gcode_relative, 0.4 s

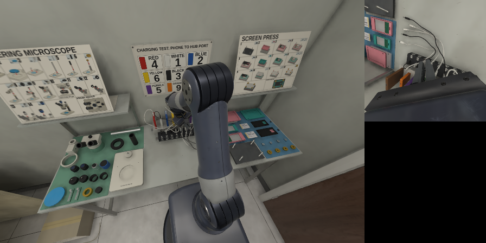R 486 0 175, -4 -35 -94, -51 81 -28, 6. Base. Head -12 48. Camera 18 137 762, 65 -14 -74, -21 -98 0

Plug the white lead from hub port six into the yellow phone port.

G91 G1 X66.5 Y54.6 Z30.2 A13.1 B-13.1 C-13.2 S0.0
